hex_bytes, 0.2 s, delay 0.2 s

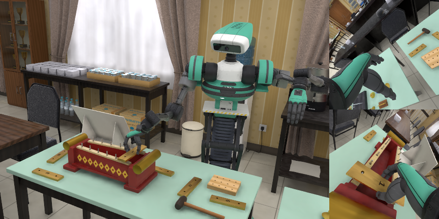R -143 698 1449, -1 100 -4, -89 1 45, 44, tips 15 15 125, 23 74 125, 6 74 125, -10 43 56, -22 42 51. L 620 453 1368, 1 100 1, 43 -1 90, 96, tips 15 12 123, 21 -106 124, 4 -106 125, -13 -107 122, -28 -104 102. Base. Camera 867, 1 30 95, 100 -4 0

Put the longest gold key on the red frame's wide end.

7FD80482E800800800B23800800800800800800800800800800800800800800800800800800800800800000800800800800800800800800800800800800800800800800800800
